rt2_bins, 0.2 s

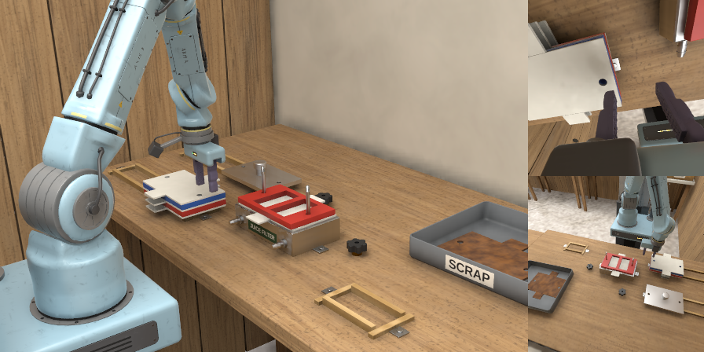R 425 232 91, 1 0 -100, 0 -100 0, 44. Base. Camera -273 -1059 634, 52 78 -35, 82 -57 -5

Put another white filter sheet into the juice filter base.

0 110 159 127 129 129 128 98 128 128 128
